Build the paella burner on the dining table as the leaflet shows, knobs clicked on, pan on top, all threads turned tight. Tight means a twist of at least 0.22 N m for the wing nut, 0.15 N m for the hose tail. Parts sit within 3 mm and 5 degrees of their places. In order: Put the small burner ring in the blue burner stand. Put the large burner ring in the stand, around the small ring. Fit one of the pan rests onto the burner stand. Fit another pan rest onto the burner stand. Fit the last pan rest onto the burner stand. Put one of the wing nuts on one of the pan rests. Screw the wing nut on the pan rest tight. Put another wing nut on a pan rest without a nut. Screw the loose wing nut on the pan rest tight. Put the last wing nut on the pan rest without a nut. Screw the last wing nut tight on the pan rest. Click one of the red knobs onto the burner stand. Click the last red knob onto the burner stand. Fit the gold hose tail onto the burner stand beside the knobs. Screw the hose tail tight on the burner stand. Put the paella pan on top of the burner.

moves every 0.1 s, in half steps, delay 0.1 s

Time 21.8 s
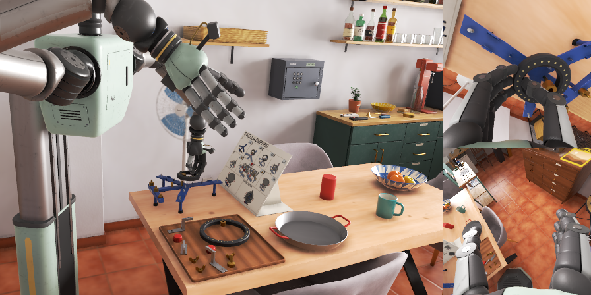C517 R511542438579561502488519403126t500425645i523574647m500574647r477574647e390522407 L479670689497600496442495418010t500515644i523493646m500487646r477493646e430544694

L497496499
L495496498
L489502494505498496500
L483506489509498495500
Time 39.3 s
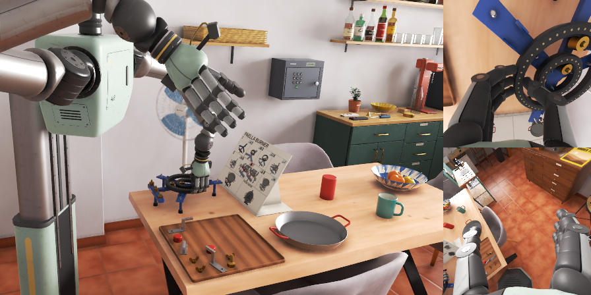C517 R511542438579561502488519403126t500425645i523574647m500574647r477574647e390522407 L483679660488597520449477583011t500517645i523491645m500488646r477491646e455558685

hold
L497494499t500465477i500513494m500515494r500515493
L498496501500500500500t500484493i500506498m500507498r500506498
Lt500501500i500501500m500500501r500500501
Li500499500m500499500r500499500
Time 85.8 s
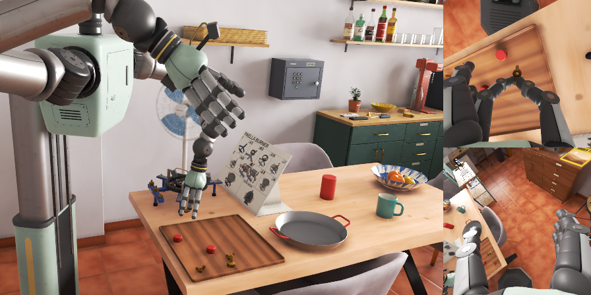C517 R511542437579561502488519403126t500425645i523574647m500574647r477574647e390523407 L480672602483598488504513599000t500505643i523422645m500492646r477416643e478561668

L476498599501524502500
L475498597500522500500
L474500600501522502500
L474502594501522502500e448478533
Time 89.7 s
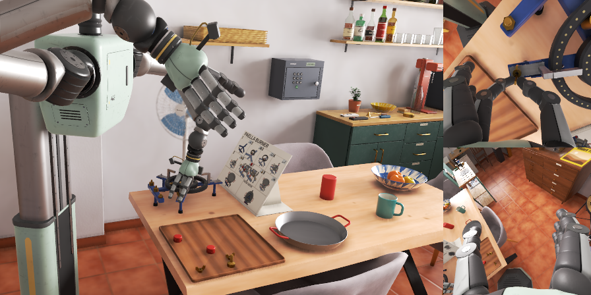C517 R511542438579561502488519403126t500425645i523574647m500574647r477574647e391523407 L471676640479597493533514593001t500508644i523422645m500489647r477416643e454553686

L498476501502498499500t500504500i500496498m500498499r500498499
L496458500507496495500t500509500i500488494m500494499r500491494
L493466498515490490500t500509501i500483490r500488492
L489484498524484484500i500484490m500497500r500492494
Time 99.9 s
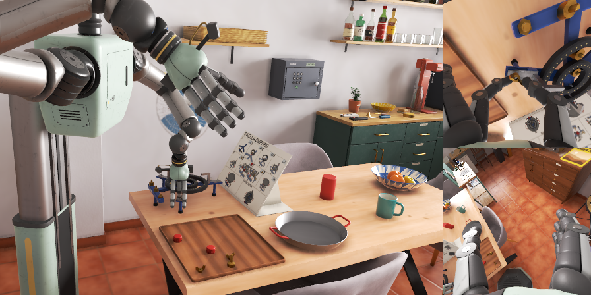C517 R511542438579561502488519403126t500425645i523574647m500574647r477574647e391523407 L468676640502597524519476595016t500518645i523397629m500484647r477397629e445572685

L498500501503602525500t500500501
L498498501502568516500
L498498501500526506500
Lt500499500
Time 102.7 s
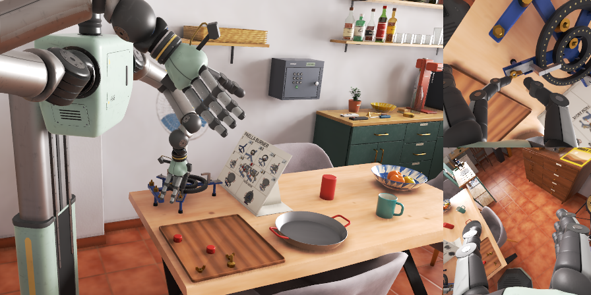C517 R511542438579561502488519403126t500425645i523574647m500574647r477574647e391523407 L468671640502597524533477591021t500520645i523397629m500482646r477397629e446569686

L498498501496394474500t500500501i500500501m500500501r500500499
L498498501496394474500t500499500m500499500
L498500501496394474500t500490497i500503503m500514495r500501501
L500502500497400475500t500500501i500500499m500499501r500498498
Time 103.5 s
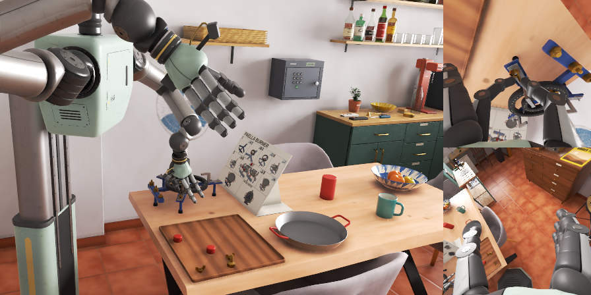C517 R511542438579561502488519403126t500425645i523574647m500574647r477574647e391523407 L468675640502597524422486561007t500515644i523400632m500490645r477401632e445572685

L497502499503604525500i500496496m500496501r500497498e509494501
L498500501504608526500
L498498501504608526500i500497497r500497497
L498500501502606527500
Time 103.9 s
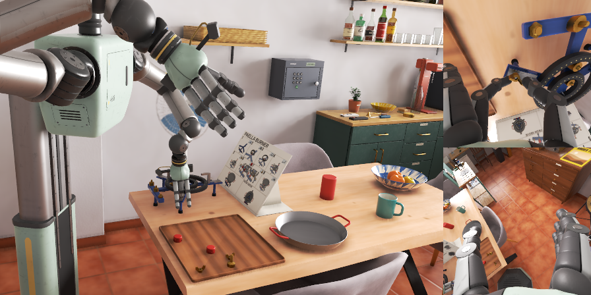C517 R511542438579561502488519403126t500425645i523574647m500574647r477574647e391523407 L468676640502597524498476597017t500518645i523400631m500483647r477399630e446571685

L500500500502606527500r500499499
L500500500504606526500i500497498
L498500501503606525500t500500499m500501500
L500500500504608526500i500497497
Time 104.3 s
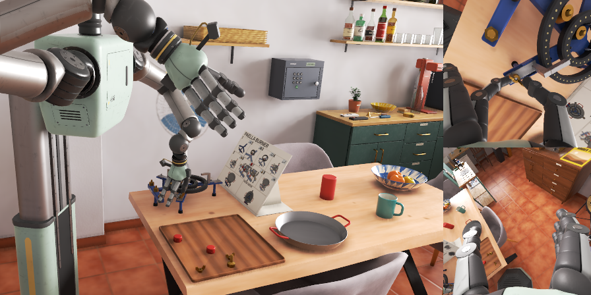C517 R511542438579561502488519403126t500425645i523574647m500574647r477574647e391523407 L468676640502597524572482567018t500518645i523399631m500482647r477397629e446571685

L500498500504610526500t500499499
L497498499504608526500i500499499m500502500
L497500499504606526500m500502499e511492500
L498500501504606526500t500499500m500502499
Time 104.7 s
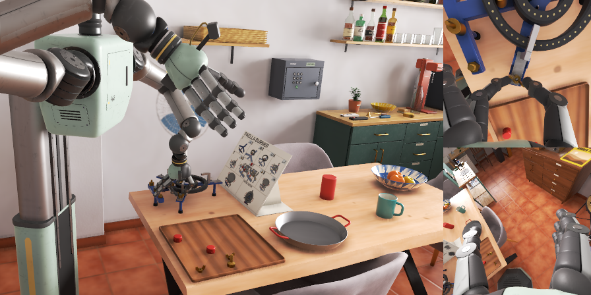C517 R511542438579561502488519403126t500425645i523574647m500574647r477574647e391523407 L468676640502597524600497502018t500518645i523397629m500483647r477397629e447570685

L498500501504608526500
L498498501503602525500t500501500m500499500
L498482501501550513500t500502500m500498500
L496468501499494498500
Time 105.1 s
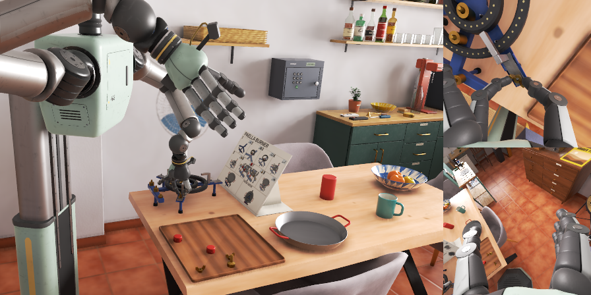C517 R511542438579561502488519403126t500425645i523574647m500574647r477574647e391523407 L468676640503597524571515431017t500518645i523397629m500483647r477397629e448569685

L496474501499442485500
L498490501498410477500
L500498500496394474500
L498500501496392474500
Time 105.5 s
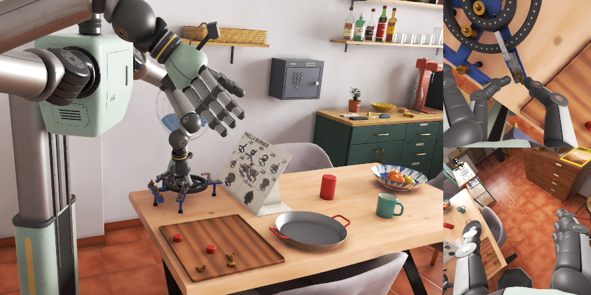C517 R511542438579561502488519403126t500425645i523574647m500574647r477574647e391523407 L468671640503597524590508458021t500520645i523397629m500481647r477397629e448567685

L498500501496394474500
L498500501496398474500
L498498501498434484500
L498498501
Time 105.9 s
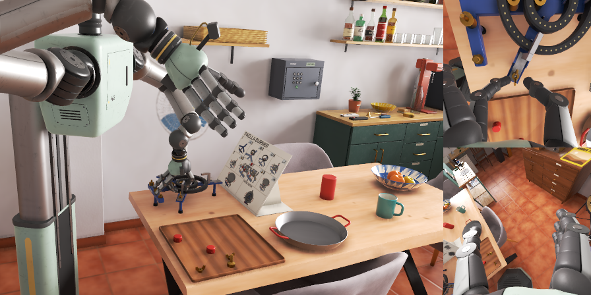C517 R511542438579561502488519403126t500425645i523574647m500574647r477574647e391523407 L468671640503597524590487541021t500520645i523397629m500481647r477397629e447569685

hold
hold
L498500501498456490500
L498500501496410478500
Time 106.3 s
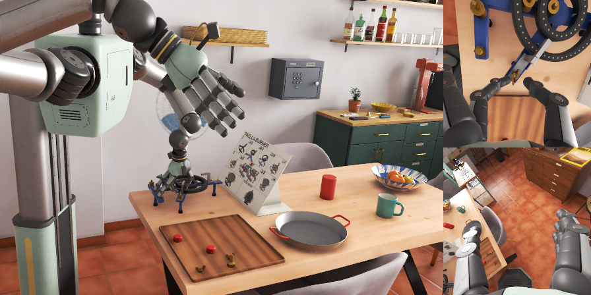C517 R511542438579561502488519403126t500425645i523574647m500574647r477574647e391523407 L468671640502597524588486546021t500520645i523397629m500481647r477397629e447569685

L498498501496394474500
L498498501496394474500t500499500m500502500e502498499
L498500501496394474500t500498499m500505498
L498500501496394474500t500490497i500504504m500516494r500504504
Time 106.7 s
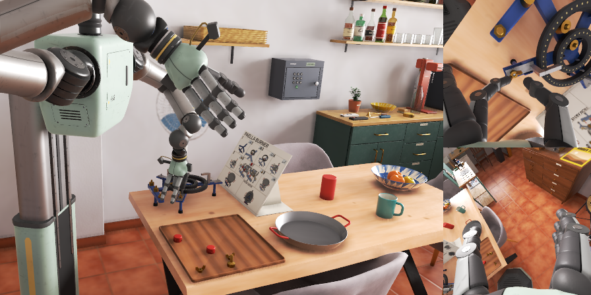C517 R511542438579561502488519403126t500425645i523574647m500574647r477574647e391523407 L468671640502597524531477592020t500520645i523397629m500482647r477397629e447569685

L498498501496392474500t500498500i500500501m500501500r500500501
L498498501496392474500t500494498i500502502m500508497r500502502
L498500501498392473500t500503502i500499499m500493503r500499499
L498504501497402475500
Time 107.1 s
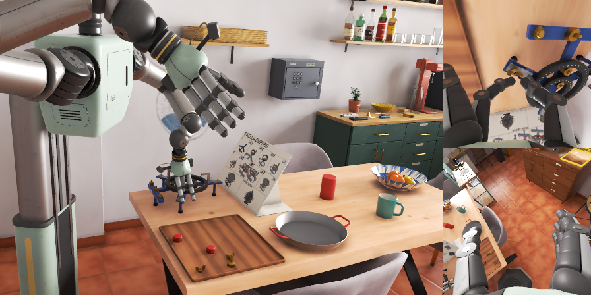C517 R511542438579561502488519403126t500425645i523574647m500574647r477574647e391523407 L468671640502597524451480585008t500515643i523399630m500490644r477399631e446569686

L500516500498454488500r500498498
L498530501501512502500i500498498
L498524501502564516500
L498508501502594523500r500497497
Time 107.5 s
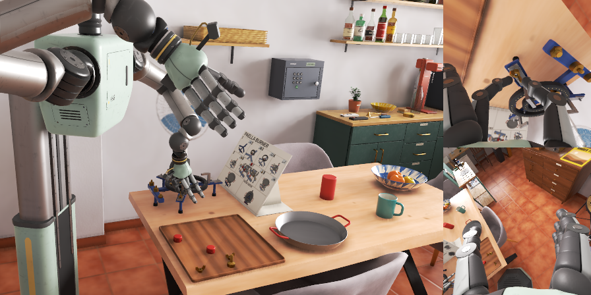C517 R511542438579561502488519403126t500425645i523574647m500574647r477574647e391523407 L468675640502597524423486562015t500517645i523399631m500485646r477399631e445571685

L498500501503604525500e509490501
L498498501504608526500
L500498500504608526500i500497497
L498500501504608526500t500499499
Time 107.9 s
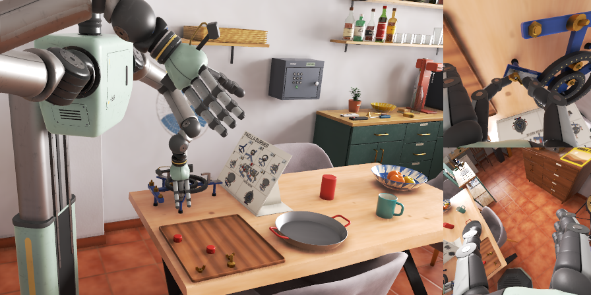C517 R511542438579561502488519403126t500425645i523574647m500574647r477574647e391523407 L468676640502597524489476596017t500518645i523399631m500484647r477399631e447570685

L498500501504608526500
L498500501504608526500m500501500
L497500499504606526500
L497500499504608526500
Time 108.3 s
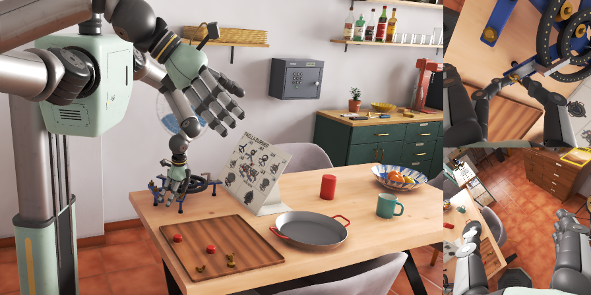C517 R511542438579561502488519403126t500425645i523574647m500574647r477574647e391523407 L468676640503597524566480572017t500518645i523399631m500483647r477399631e447570685

L500498500502608527500
L500498500504606526500
L498500501504608526500m500501499
L498500501504608526500t500499500
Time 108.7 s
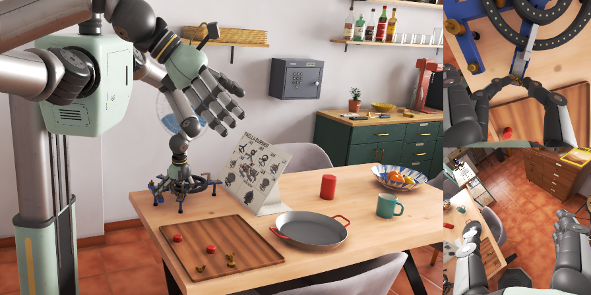C517 R511542438579561502488519403126t500425645i523574647m500574647r477574647e391523407 L468676640502597524600497501017t500518645i523399631m500483647r477399631e448569685

L498500501504606526500e510494498
L497496499503598525500t500501500m500499499
L498480501502548512500t500502500
L496468501500486496500m500499500
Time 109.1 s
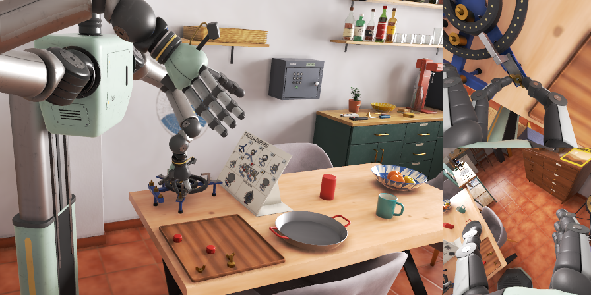C517 R511542438579561502488519403126t500425645i523574647m500574647r477574647e391523407 L468675640502597524567516428018t500519645i523399631m500483646r477399631e449568685

L496476501498438484500
L498490501496408478500m500499501
L498498501497396475500
L501500502496392474500
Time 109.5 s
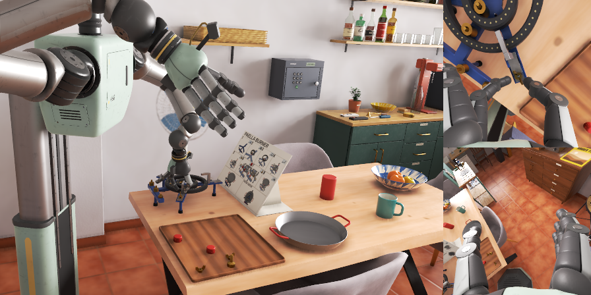C517 R511542438579561502488519403126t500425645i523574647m500574647r477574647e391523407 L468671640502597524591508460020t500520645i523399631m500482646r477399631e448567685

L498500501496394474500
L498500501498390473500
L498500501498392473500
L498500501496394474500e500500500
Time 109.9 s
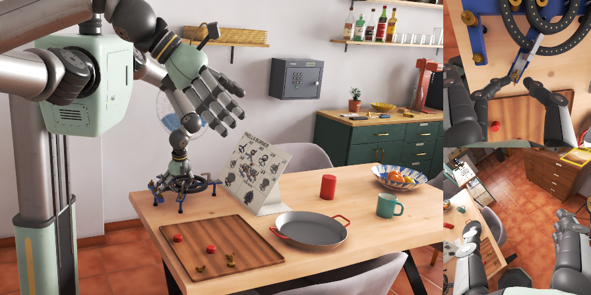C517 R511542438579561502488519403126t500425645i523574647m500574647r477574647e391523407 L468671640502597524591488540020t500520645i523399631m500482647r477399631e448568685

L498498501496392472500
L498498501496394474500t500499500i500498498m500502500r500498498
L498500501496392474500t500498500m500504499
L498500501496392474500t500491497i500501500m500515494r500501500
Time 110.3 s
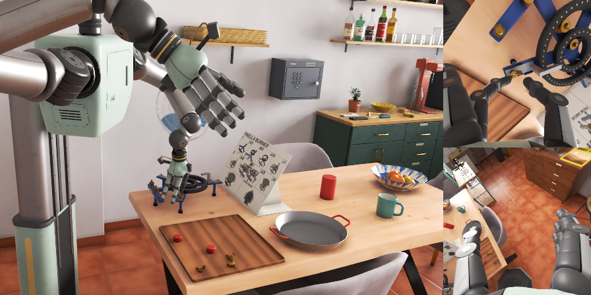C517 R511542438579561502488519403126t500425645i523574647m500574647r477574647e391523407 L468671640502597524532476592020t500520645i523399631m500482647r477399631e447568685

L498498501496392474500t500499500i500498498m500501500r500498498
L498498501496394474500t500494498i500498499m500509497r500498499
L498500501496394474500t500502502i500496496m500493503r500496496e501500497
L498502501497404475500t500502501i500496496r500496496
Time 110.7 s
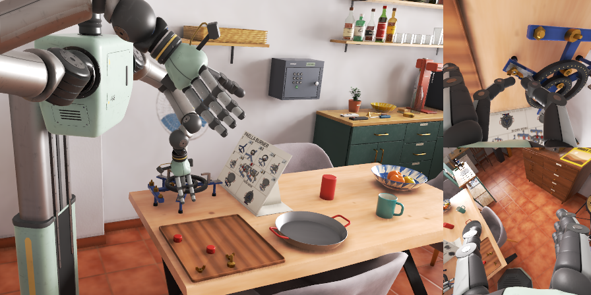C517 R511542438579561502488519403126t500425645i523574647m500574647r477574647e391523407 L468671640502597524442482579006t500515644i523401632m500491644r477401632e447569686

L498518501499454487500m500493502
L498532501501514504500
L498524501502564516500
L500506500502592523500
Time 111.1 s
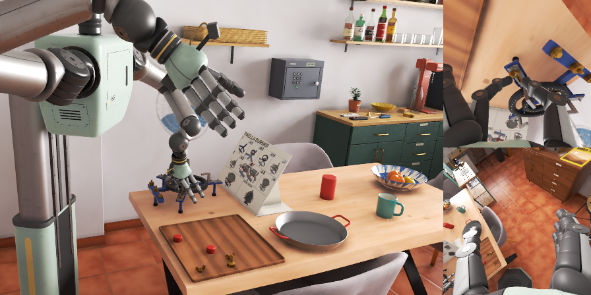C517 R511542438579561502488519403126t500425645i523574647m500574647r477574647e391523407 L468675640502597525423486563015t500517645i523398629m500484646r477398629e447571685

L498500501503606525500
L498500501503598525500
L500498500502564516500m500501500
hold
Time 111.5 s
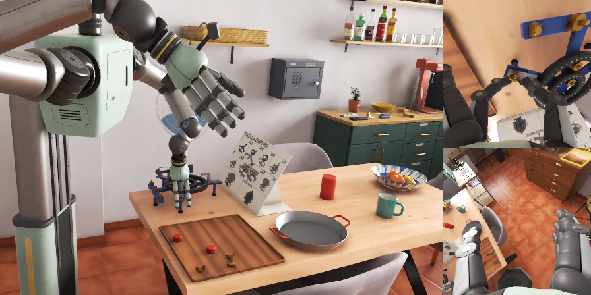C517 R511542438579561502488519403126t500425645i523574647m500574647r477574647e391523407 L468676640502597524493476597016t500518645i523397629m500483646r477397629e447570685

hold
L498500501
L498500501501508502500m500501500
L498500501500546511500
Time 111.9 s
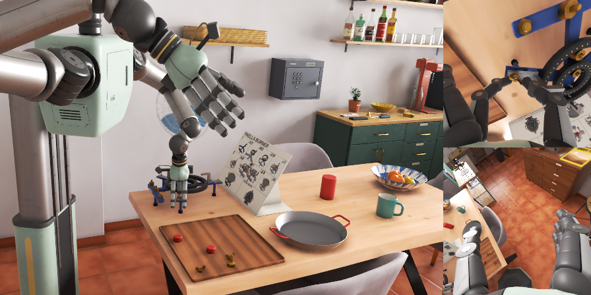C517 R511542438579561502488519403126t500425645i523574647m500574647r477574647e391523407 L468676640502597524498476597016t500518645i523397629m500484647r477397629e447570685

L498500501502586521500e506492500
L498500501503602525500
L500498500504606526500
L498498501504608526500
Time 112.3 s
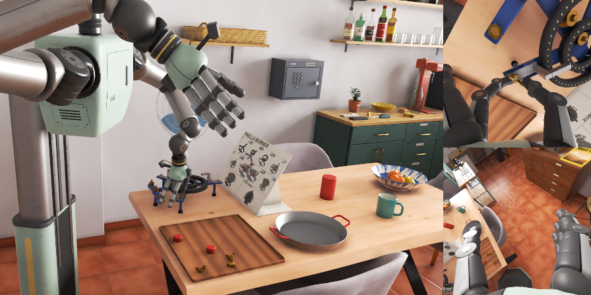C517 R511542438579561502488519403126t500425645i523574647m500574647r477574647e391523407 L468676640502597524558479579016t500518645i523397629m500484647r477397629e448569685

L497500499504608526500
L497500499504608526500m500502500
L498500501504608526500
L498500501504606526500
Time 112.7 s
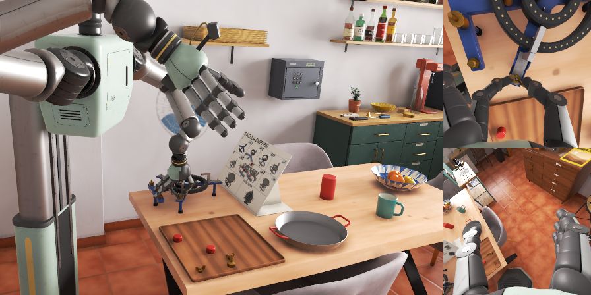C517 R511542438579561502488519403126t500425645i523574647m500574647r477574647e391523407 L468676640503597524599495510016t500518645i523397629m500484647r477397629e449569685

L498500501504606526500t500499500m500501499e510494498
L498500501504608526500
L498496501503598525500t500500501m500500499
L498480501502546512500t500502500m500498499
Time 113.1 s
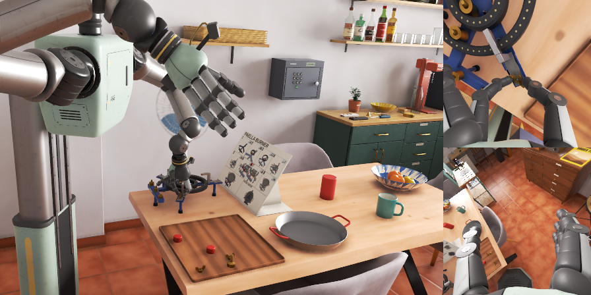C517 R511542438579561502488519403126t500425645i523574647m500574647r477574647e391523407 L468676640502597524576514436016t500518645i523397629m500484647r477397629e450568685

L498468501499486496500t500502500
L497476499498438484500m500498500
L498490501498406477500
L498498501496396474500
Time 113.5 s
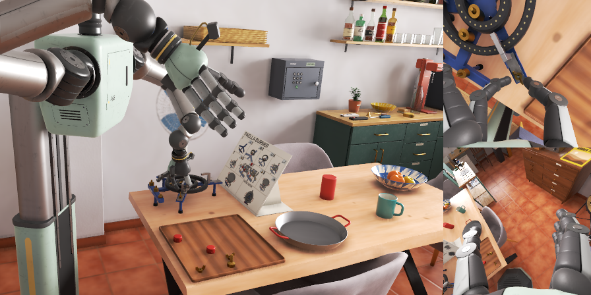C517 R511542438579561502488519403126t500425645i523574647m500574647r477574647e391523407 L468671640502597524587510451020t500520645i523397629m500482646r477397629e450566685

L499500503496392474500
L498500501496392474500
L498500501496394474500
L498498501496394474500e501500497
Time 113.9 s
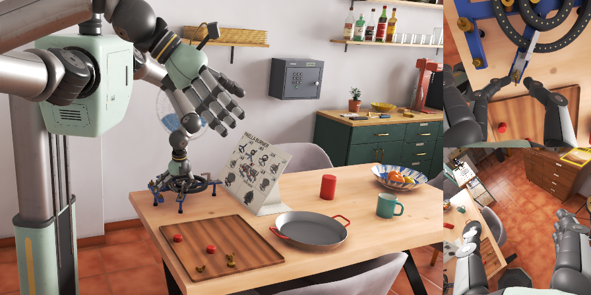C517 R511542438579561502488519403126t500425645i523574647m500574647r477574647e391523407 L468672640502597524595491529020t500520645i523397629m500482646r477397629e449567685

L498498501496394474500
L498500501496392474500
L498500501496392474500t500498500m500501501
L498500501496394474500t500497499i500500501m500503499r500500501
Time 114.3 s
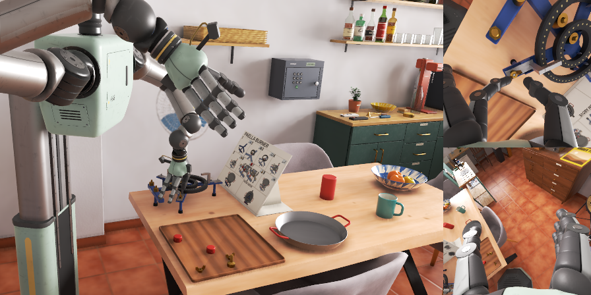C517 R511542438579561502488519403126t500425645i523574647m500574647r477574647e391523407 L468672640502597524541477589020t500520645i523397629m500482646r477397629e448567686

L500498500496394474500t500489496i500503503m500514495r500503503
L498498501496394474500t500498499i500501501m500502499r500501501
L498500501496394474500t500493498i500502502m500510497r500502502e503500497
L498500501496392474500t500504502i500497497m500494503r500497497
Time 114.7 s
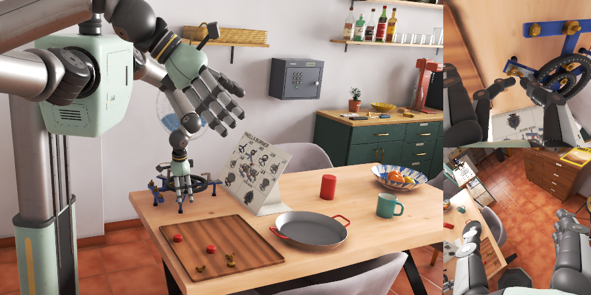C517 R511542438579561502488519403126t500425645i523574647m500574647r477574647e391523407 L468671640502597524461479589007t500514643i523400632m500489644r477400631e447568686

L498502501497402475500i500497497r500497497
L498518501500454489500
L498530501501514504500i500497497r500497497
L496522501501562515500t500501500
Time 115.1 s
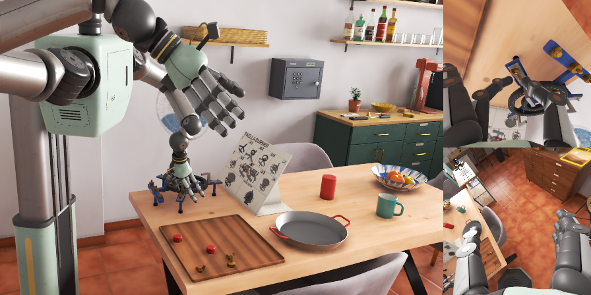C517 R511542438579561502488519403126t500425645i523574647m500574647r477574647e391523407 L468674640502597525421487559014t500517645i523400632m500485647r477400631e448569685

L498508501502592523500
L500500500504604526500
L499500498502608527500
L498500501502608527500
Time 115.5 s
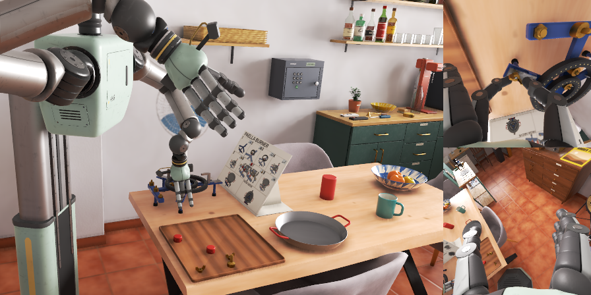C517 R511542438579561502488519403126t500425645i523574647m500574647r477574647e391523407 L468676640502597525479476595016t500518645i523400631m500484647r477400631e448570684

L498500501503606525500e508492499
L498500501504608526500t500499500
L498500501504606526500
L498500501504608526500
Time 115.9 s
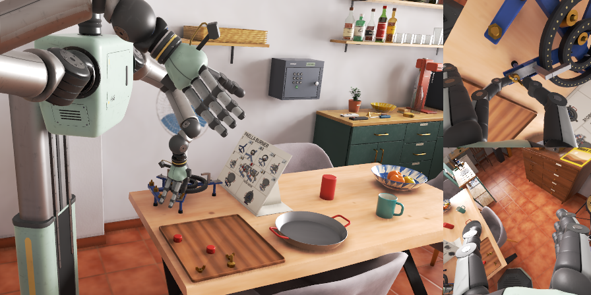C517 R511542438579561502488519403126t500425645i523574647m500574647r477574647e391523407 L468676640502597524558479579017t500518645i523400631m500483647r477400631e449569685

L498498501504608526500m500501500
L498498501502608527500m500501499
L497500499502608527500m500502499
L497500499504606526500t500498499
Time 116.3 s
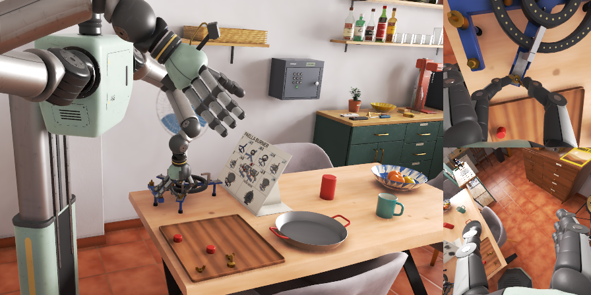C517 R511542438579561502488519403126t500425645i523574647m500574647r477574647e391523407 L468676640502597524599495511017t500518645i523400631m500483647r477400631e449568685

L498500501504608526500
L498500501504610526500e510492498
L498496501503596525500t500501500m500499500
L497480499502548512500t500502500m500498500
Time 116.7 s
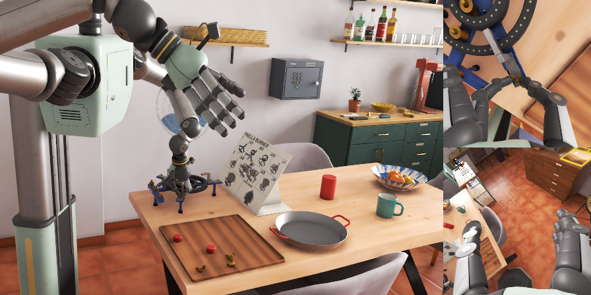C517 R511542438579561502488519403126t500425645i523574647m500574647r477574647e391523407 L468676640502597524576514436016t500518645i523400631m500484646r477400631e451567685

L497468499500488496500t500502500m500498500
L498476501498438484500m500498500
L499492503497414480500t500501500
L499498503499440485500
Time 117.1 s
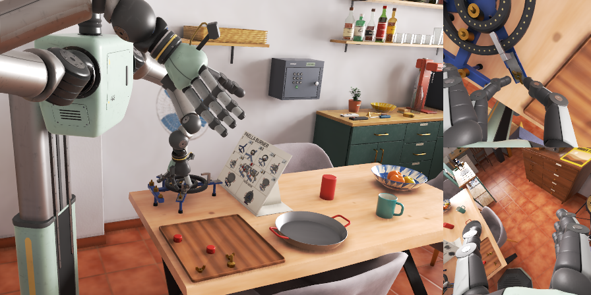C517 R511542438579561502488519403126t500425645i523574647m500574647r477574647e391523407 L468672640502597524586510450020t500520645i523400631m500482646r477400631e451565685

L498498501500476494500
hold
L498500501
L498500501499494498500
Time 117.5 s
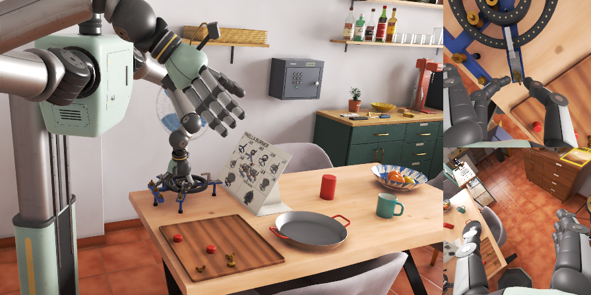C517 R511542438579561502488519403126t500425645i523574647m500574647r477574647e391523407 L468672640502597524594506468021t500520645i523400631m500481646r477400631e450565685

L498500501498456488500
L498500501498416479500
L498498501497396475500
L498498501496392474500
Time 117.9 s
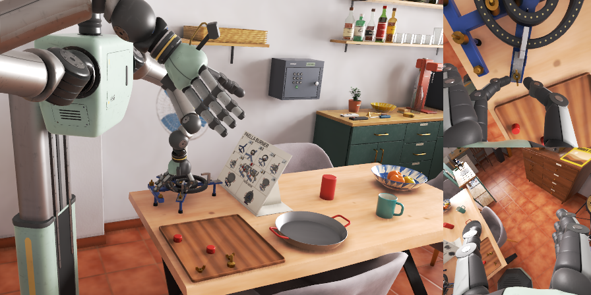C517 R511542438579561502488519403126t500425645i523574647m500574647r477574647e391523407 L468672640502597524599495510021t500520645i523400631m500481646r477400631e450566685

L498500501496394474500
L498500501496394474500
L501498502498392473500e504502499
L498498501498394473500t500499500i500497498m500501500r500498498
